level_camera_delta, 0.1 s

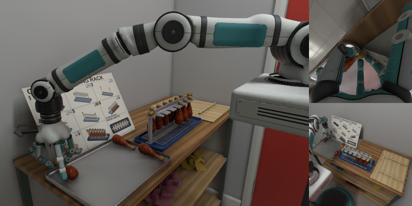R -320 418 642, 0 100 0, 63 0 77, 24, tips 0 -20 147, 113 -37 129, 12 16 146, -12 17 146, -113 -36 129. Base. Camera 1234, 1 30 95, 100 -2 0

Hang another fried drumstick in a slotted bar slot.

R500500500500500500491t500504500i500500500m497496500r502496500l500500500 B500500500
